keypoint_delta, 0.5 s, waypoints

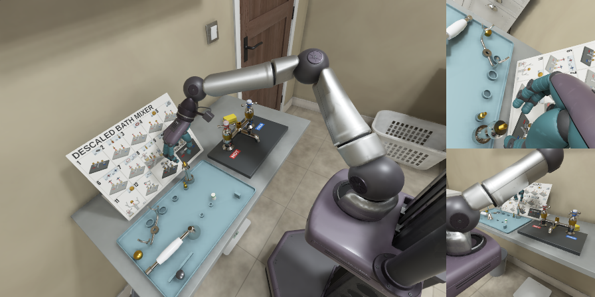R -193 524 505, 0 100 0, -78 0 -62, 38, tips 15 20 124, 24 73 125, 6 73 125, -10 40 66, -21 39 60. Base. Camera 1504, -6 71 71, 100 9 0

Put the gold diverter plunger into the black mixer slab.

R500566501504501503498501496t500500500m500501500r500500500l500500500 B500500500
